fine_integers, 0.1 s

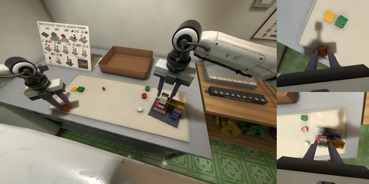R 433 -35 132, 0 0 -100, -22 -97 0, 44. L 311 481 27, 0 0 -100, 61 -79 0, 35. Base. Head 14 52. Camera 143 19 499, 60 15 -78, 25 -97 0
43322,-3457,13239,-31200,3543,15,4448,31116,48116,2735,-29685,-10206,32,3528,0,0,0,2504,9002

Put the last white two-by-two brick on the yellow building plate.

43327,-3450,13247,-31207,3536,24,4447,31125,48118,2713,-29687,-10210,25,329,0,-3,-2,2501,9002
